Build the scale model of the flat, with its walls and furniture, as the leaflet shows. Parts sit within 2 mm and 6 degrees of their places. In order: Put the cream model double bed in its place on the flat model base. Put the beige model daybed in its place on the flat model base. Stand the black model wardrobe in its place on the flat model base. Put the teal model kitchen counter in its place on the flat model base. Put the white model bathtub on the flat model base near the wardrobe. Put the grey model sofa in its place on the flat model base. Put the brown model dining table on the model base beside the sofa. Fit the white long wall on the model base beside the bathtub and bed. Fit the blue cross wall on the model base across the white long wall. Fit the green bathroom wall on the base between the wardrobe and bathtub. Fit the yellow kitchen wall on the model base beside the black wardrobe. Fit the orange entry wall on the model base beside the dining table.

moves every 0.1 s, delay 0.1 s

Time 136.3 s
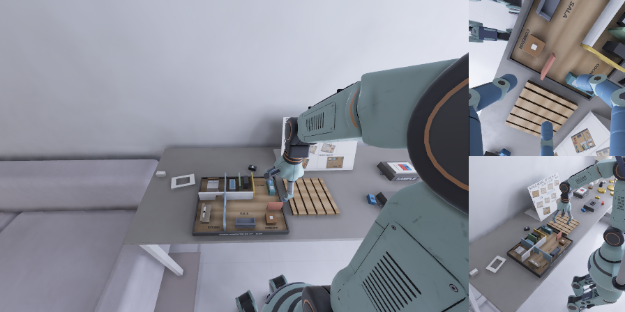C544 R546623337500600500499500600083t500450647i543525647m457525646e546509266

done
